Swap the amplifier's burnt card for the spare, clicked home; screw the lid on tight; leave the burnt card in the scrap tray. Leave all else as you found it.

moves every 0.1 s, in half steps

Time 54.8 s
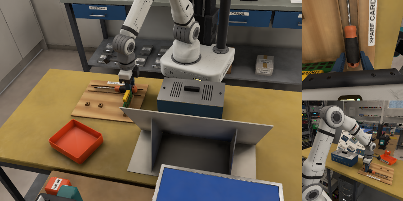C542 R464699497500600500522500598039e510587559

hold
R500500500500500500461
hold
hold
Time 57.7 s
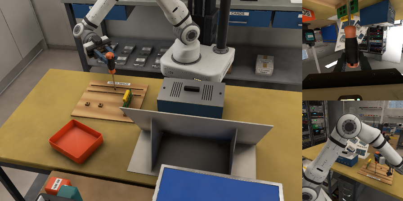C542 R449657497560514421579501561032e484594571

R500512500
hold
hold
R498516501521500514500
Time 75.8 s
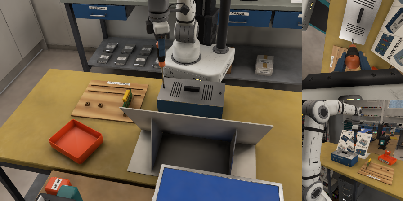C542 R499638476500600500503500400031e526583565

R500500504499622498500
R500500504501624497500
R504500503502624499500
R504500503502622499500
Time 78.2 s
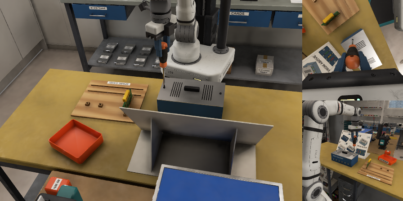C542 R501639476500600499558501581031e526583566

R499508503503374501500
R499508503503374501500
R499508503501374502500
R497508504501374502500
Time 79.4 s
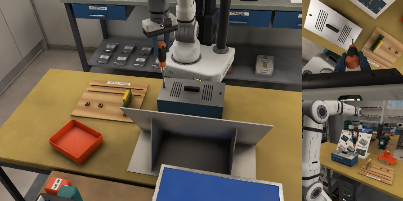C542 R500639477501600499412500453031e526582567

R495508496502374504500
R495508496501374502500
R495508496501374502500
R500508496499374503500
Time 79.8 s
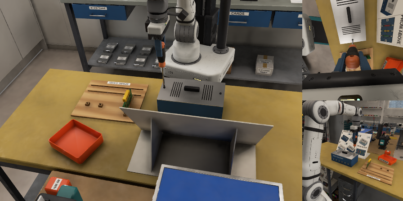C542 R499639476501600500471500404031e526583566

R500508496499376503500
R500506496499384503500
R501500497501424502500
R499494498501476502500
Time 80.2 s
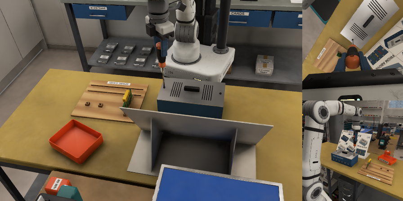C542 R500639475500600500554500416031e526583565

R498492501500542500500
R497494504498594501500
R500498504500618500500
R502498504500622500500
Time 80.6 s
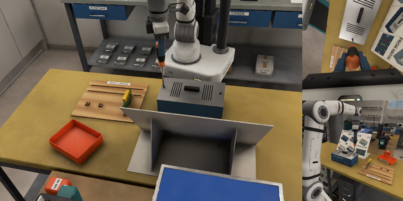C542 R499638476500600499514499401031e526583566

R502498504502622499500
R503500505499622498500
R502500504499624498500
R502500504500624500500
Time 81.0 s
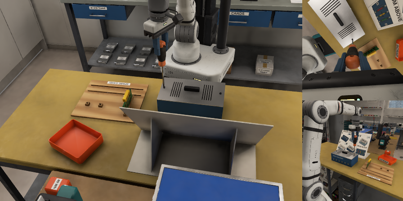C542 R500638477500600499424500435031e526582566

R503500501502624499500
R504500500501622497500
R504500500499622498500
R504500500500624500500
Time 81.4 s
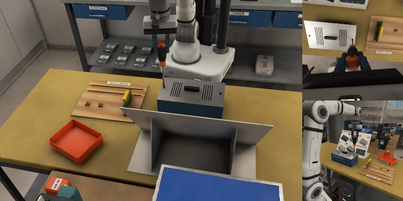C542 R500638477500600500400500507031e526582566

R504500500500624500500
R504500498499624498500
R501500497499624498500
R501498497499624498500
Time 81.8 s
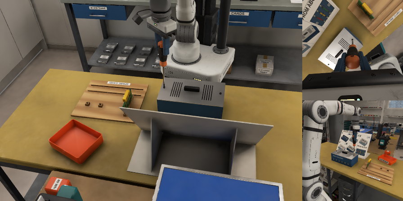C542 R501638476500600500453500588031e526582566

R501498497500622500500
R501498497500622500500
R500500496499624498500
R498500496499624498500
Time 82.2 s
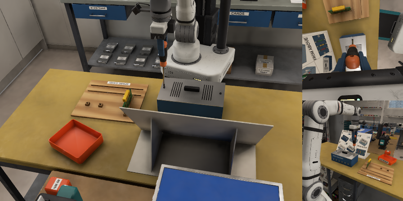C542 R501638476500600500529500596031e526583566

R496500497500622500500
R497500499500614500500
R499506498500574500500
R500510500500530500500
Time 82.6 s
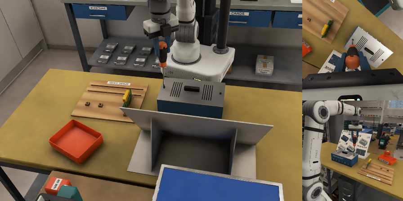C542 R501639475500600500592500540031e526583565

hold
hold
hold
R500508500500450500500
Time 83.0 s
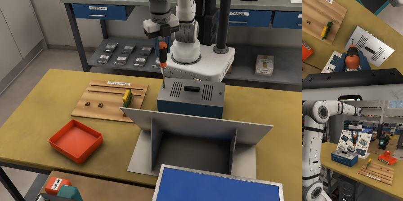C542 R501639475500600499593500537031e526583565

R501508502501400502500
R501506502501376502500
R502506504501374502500
R499506503501374502500
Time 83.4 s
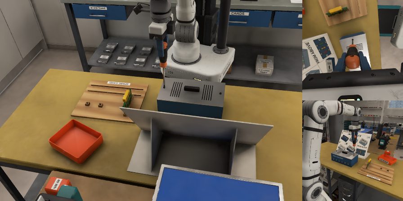C542 R501639476500600499528501596031e526583566

R499506503501376502500
R497506504503376501500
R497506504501374502500
R497506504501374502500
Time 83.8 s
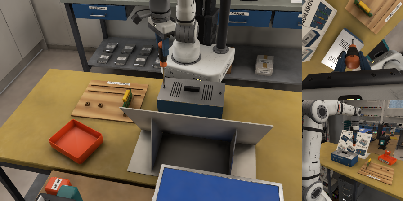C542 R501639477500600499443501582031e526582567

R496506502502374504500
R496506500502374504500
R494506501502376504500
R494506501501376502500
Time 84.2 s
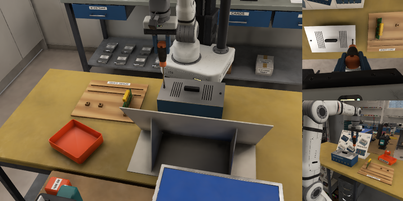C542 R500639477501600499400501507031e526582567

R493506499501374502500
R495506498502374504500
R496506497500374504500
R496506497500374504500
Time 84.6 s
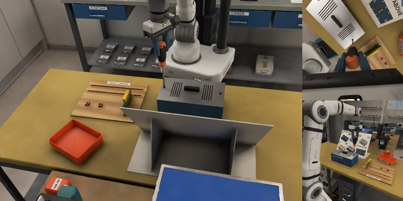C542 R500639477501600499425500434031e526582566

R495506496501374502500
R497506495501376502500
R498506496499376503500
R500506496499374503500
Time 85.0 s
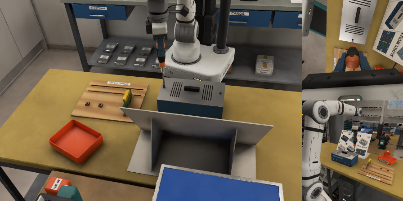C542 R499639476501600499515499401031e526583565

R500504496499382503500
R500498496501424502500
R500492500499478503500
R499490503498542501500
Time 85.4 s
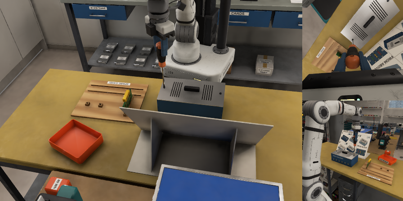C542 R499638475500600500551500414031e526583565

R499492503500594500500
R499498503500618500500
R499500503500622500500
R501500506499622498500
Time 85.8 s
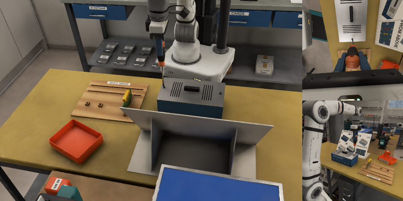C542 R499638476500600500470499404031e526583566

R503498505501624497500
R504500503502624499500
R503500501502622499500
R504500503499622498500
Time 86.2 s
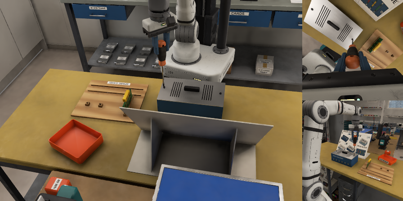C542 R500638477500600500412500453031e526583566

R503500501499624498500
R504500500500624500500
R504500500502624499500
R504500500499624498500
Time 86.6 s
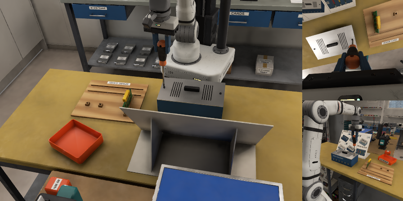C542 R501638477500600500413500550031e526582566

R502500499499622498500
R503500496500622500500
R502500495500624500500
R501498497499624498500
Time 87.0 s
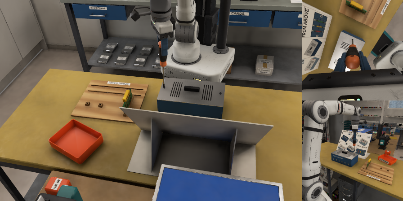C542 R501638476500600500485500599031e526583566

R499498498499624498500
R498500496499624498500
R500500496500622500500
R499498498500622500500
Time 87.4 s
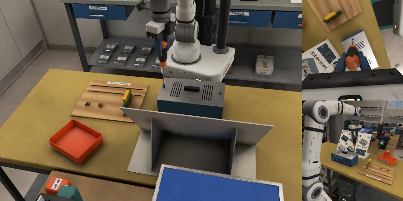C542 R501638475500600500567500574031e526583565

R497500499500616500500
R497506499500574500500
R499510498500520500500
R501508502500456500500
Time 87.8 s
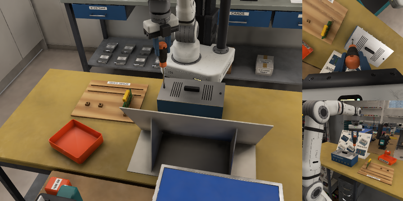C542 R501639475500600500590500543031e526583565

R501508502501406502500
R502506504501380502500
R502506504501374502500
R500506504501374502500
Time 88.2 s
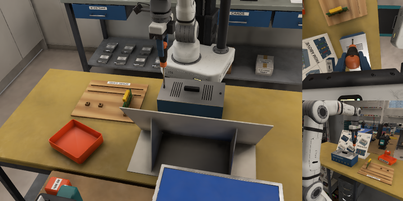C542 R501639476500600499528501596031e526583566

R499506503501376502500
R497506504501376502500
R497506504501374502500
R496506502502374504500
